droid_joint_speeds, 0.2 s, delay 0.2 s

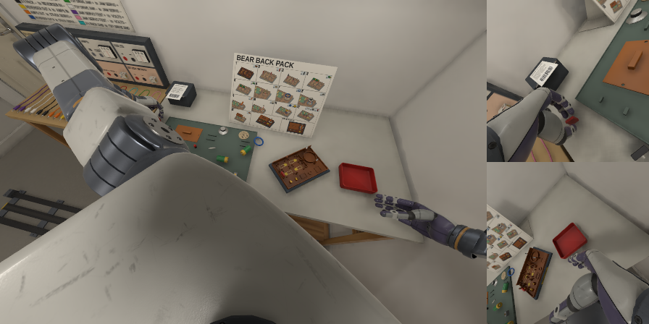R joints 49 60 -66 104 -78 46 -119, 488 -141 146, -35 84 -41, 80 4 -61, 96, tips 15 -12 123, 21 106 124, 4 106 125, -13 107 122, -28 104 102. L joints 30 95 -113 52 -137 -47 -116, 184 793 26, 0 0 -100, -99 -13 0, 18, tips 15 -30 124, 24 -63 125, 6 -64 125, -10 -41 66, -21 -39 59. Torso joints 759. Base. Head 47 60. Camera 95 49 633, 33 36 -87, 74 -68 0

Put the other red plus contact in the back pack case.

[0.00, 0.00, 0.00, 0.00, 0.00, 0.00, 0.00, 0.00, 0.000, 0.000, 0.000, 0.000, 0.000, 0.000, 0.000, 0.000, 0.000, 0.000, 0.000, 0.000, 0.000, 0.000, 0.000, 0.00, 0.00, 0.00, 0.00, 0.00, 0.00, 0.00, 0.93, 0.000, -0.006, 0.000, 0.000, 0.012, 0.001, 0.000, 0.010, 0.000, 0.000, 0.000, 0.000, 0.000, 0.000, 0.000, 0.000, 0.000, 0.000, 0.00, 0.00, 0.00]
